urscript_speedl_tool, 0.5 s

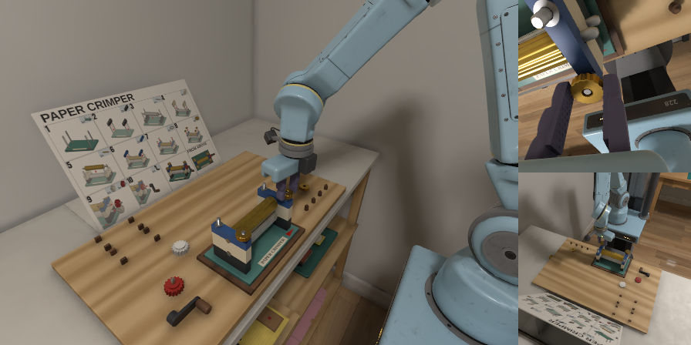R 78 342 496, -1 100 0, 72 0 69, 29. Camera 1277, 1 52 85, 100 -2 0

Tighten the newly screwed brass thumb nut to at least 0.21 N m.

speedl(in_tool([0.001, -0.002, 0.000, 0.00, 0.00, -0.11]), a=5)
rq_move(255)
